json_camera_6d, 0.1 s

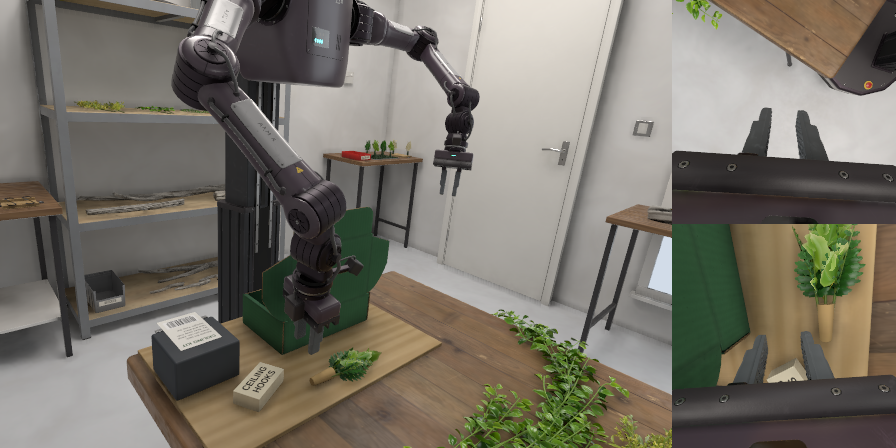R -54 216 789, -10 86 50, 61 45 -65, 35. L 342 -99 1282, -15 99 6, -93 -16 33, 25. Base. Camera 517, 7 -96 -29
{"right": {"position": [-0.054, 0.216, 0.789], "rotation": [0.784, -0.240, 0.572, 0.611, 0.455, -0.648], "gripper": 0.035}, "left": {"position": [0.342, -0.099, 1.282], "rotation": [-0.333, 0.005, -0.943, -0.931, -0.159, 0.328], "gripper": 0.025}, "base": [0.000, 0.000, 0.000]}

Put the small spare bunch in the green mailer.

{"right": {"position": [-0.051, 0.217, 0.786], "rotation": [0.787, -0.238, 0.569, 0.608, 0.456, -0.650], "gripper": 0.035}, "left": {"position": [0.342, -0.099, 1.282], "rotation": [-0.333, 0.005, -0.943, -0.931, -0.159, 0.328], "gripper": 0.025}, "base": [0.000, 0.000, 0.000]}
